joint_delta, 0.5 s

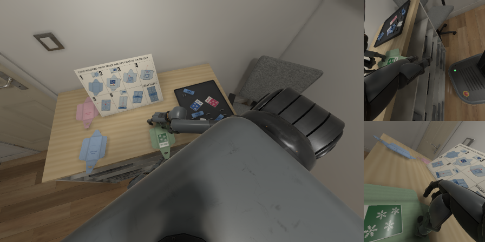R joints -1 35 -44 95 20 -23 14, 469 -127 869, 10 17 -98, 84 52 18, 33, tips 17 12 111, 27 81 112, 6 44 75, -13 40 66. L joints 4 42 -83 114 -2 -52 15, 214 40 856, 0 28 -96, -32 91 26, 47, tips 71 -87 87, 34 -146 93, 6 -155 99, -22 -148 93. Torso joints 881. Base. Camera 99 -38 1616, 36 -28 -89, -61 -79 0

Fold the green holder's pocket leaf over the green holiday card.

R501498499496500502499499t500500500i500500500m500501500r500500500 L528495499509527483500500i500500501m500499498r500500500
